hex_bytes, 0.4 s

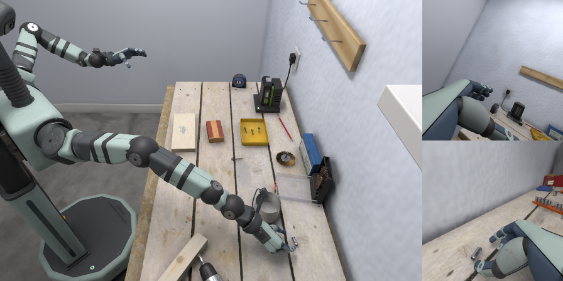R 225 782 367, 73 65 23, 32 -2 -95, 26, tips 13 13 105, 13 66 106, 5 37 63, -9 34 56. L -342 624 1150, 80 8 -59, -59 28 -76, 81, tips 13 10 103, 18 -89 104, 3 -89 105, -11 -90 102. Camera 814, 0 71 71, 100 0 0

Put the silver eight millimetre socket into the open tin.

80C7FF94C800800800AFE8008008008008008008008008008008008007FF7FE803800800800000800800800800800800800800800800800800
